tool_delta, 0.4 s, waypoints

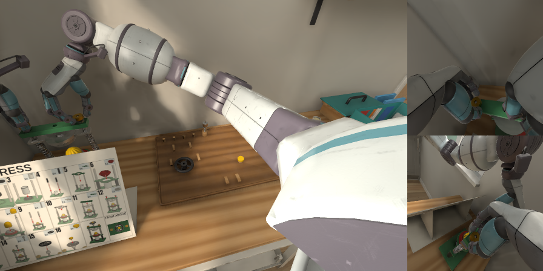R -405 339 485, -1 100 1, -74 0 -67, 27, tips 21 34 153, 34 81 154, 9 82 155. L -552 337 439, 1 100 1, 79 -1 -61, 28, tips 21 -33 153, 33 -82 154, 9 -81 154. Base. Head -52 42. Camera 637, 0 66 75, 100 0 0

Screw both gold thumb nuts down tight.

R499500500500501486494t500503499i499497499m500497499 L501500500501498487494t500501500i500506500m500508500 B500500500
